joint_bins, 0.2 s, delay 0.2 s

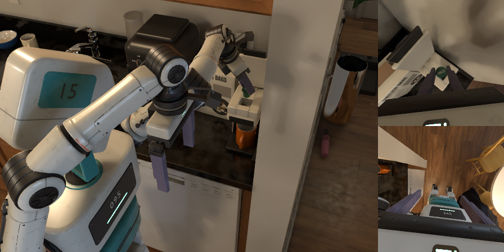R joints 164 -11 -122 52 -8 110 -124, 299 60 470, 0 0 -100, 0 -100 0, 128. L joints 136 -6 89 109 68 67 120, 314 607 285, 32 33 -89, 71 -70 0, 36. Torso joints 406. Camera 565 -436 1109, -31 66 -69, 92 38 -5

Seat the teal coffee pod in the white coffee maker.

128 128 128 128 128 128 128 255 125 129 132 134 135 123 122 64 128
